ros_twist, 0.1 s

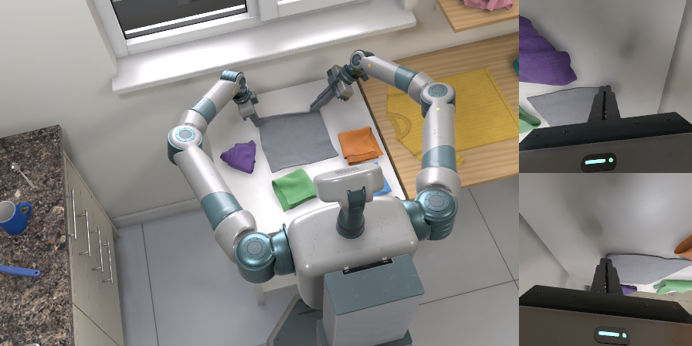R 758 -108 813, -1 67 -74, -100 0 1, 3. L 752 114 808, -1 -24 -97, 100 -1 -1, 3. Base. Camera -530 254 2536, 52 -5 -85, -22 -97 -8

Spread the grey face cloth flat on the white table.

right_twist: {linear: {x: -0.003, y: -0.005, z: -0.011}, angular: {x: 0.00, y: 0.00, z: 0.00}}
right_gripper: {position: 0.004}
left_twist: {linear: {x: 0.000, y: 0.000, z: 0.000}, angular: {x: 0.00, y: 0.00, z: 0.00}}
left_gripper: {position: 0.003}
cmd_vel: {linear: {x: 0.000, y: 0.000}, angular: {z: 0.00}}
